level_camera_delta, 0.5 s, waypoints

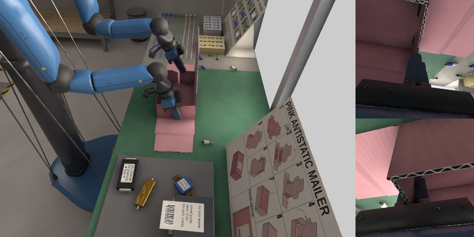R 11 712 700, 35 94 -2, 6 0 100, 7. L 31 647 932, 45 89 -3, 6 0 100, 0. Base. Camera 731, 1 72 69, 100 -1 0

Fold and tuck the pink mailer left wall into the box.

R500514500500500500497 L500473558502499530537 B500500500
